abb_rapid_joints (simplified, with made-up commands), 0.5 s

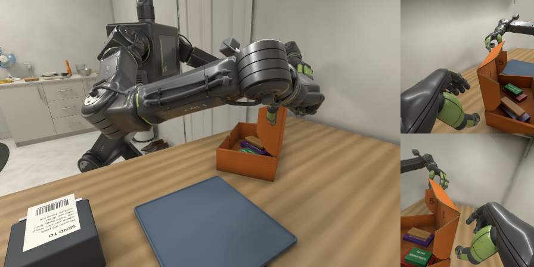R joints 40 60 -16 74 119 -79 -35, 504 -357 204, -3 59 -81, 73 56 39, 33, tips 15 14 124, 16 80 125, 6 44 74, -10 41 66, -22 39 60. L joints 61 13 -34 66 92 -76 -24, 561 -15 200, -26 -52 -82, -48 80 -36, 53, tips 15 -13 125, 21 -81 126, 4 -81 125, -12 -82 121, -27 -84 109. Torso joints 372. Base. Camera 431 -854 349, -22 90 -38, 97 23 -3
T_ROB_R: MoveAbsJ [40.4,59.6,-16.5,73.6,118.7,-79.3,-35.2], v10, fine, tool0;
T_ROB_R: g_MoveTo 32.6;
T_ROB_R: Set_thumb [15.3,14.3,123.9];
T_ROB_R: Set_index [15.5,80.2,125.2];
T_ROB_R: Set_middle [6.1,43.5,73.8];
T_ROB_R: Set_ring [-10.0,40.5,65.7];
T_ROB_R: Set_little [-21.8,39.3,59.6];
T_ROB_L: MoveAbsJ [60.6,13.5,-33.6,65.9,92.0,-75.8,-23.8], v10, fine, tool0;
T_ROB_L: g_MoveTo 53.3;
T_ROB_L: Set_thumb [14.8,-12.7,124.7];
T_ROB_L: Set_index [21.1,-81.0,125.6];
T_ROB_L: Set_middle [4.0,-80.9,125.1];
T_ROB_L: Set_ring [-12.4,-81.9,121.4];
T_ROB_L: Set_little [-27.1,-83.5,109.4];
Set_torso [371.6];
Set_base [0.0,0.0,0.0];

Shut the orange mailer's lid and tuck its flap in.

T_ROB_R: MoveAbsJ [40.8,58.2,-17.3,75.9,117.2,-77.2,-32.9], v40, fine, tool0;
T_ROB_R: g_MoveTo 33.8;
T_ROB_R: Set_thumb [15.3,13.0,123.9];
T_ROB_R: Set_index [15.7,81.1,125.1];
T_ROB_R: Set_middle [6.1,43.6,74.0];
T_ROB_R: Set_ring [-10.0,40.6,65.9];
T_ROB_R: Set_little [-21.5,39.4,59.7];
T_ROB_L: MoveAbsJ [62.9,5.1,-35.7,59.9,88.8,-71.1,-23.3], v150, fine, tool0;
T_ROB_L: g_MoveTo 53.1;
T_ROB_L: Set_thumb [14.4,-12.5,124.7];
T_ROB_L: Set_index [21.0,-81.4,125.6];
T_ROB_L: Set_middle [4.0,-81.0,125.2];
T_ROB_L: Set_ring [-12.4,-81.7,121.3];
T_ROB_L: Set_little [-27.1,-83.6,109.5];
